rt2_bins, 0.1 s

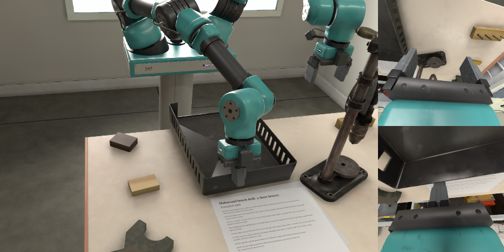R 888 -56 73, 29 -1 -96, 0 100 -1, 0. L 674 293 227, 0 0 -100, 0 100 0, 94. Camera 1432 -367 660, -78 25 -58, 26 96 6

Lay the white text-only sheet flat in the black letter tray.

0 123 128 127 128 128 128 255 128 128 128 128 128 128 0
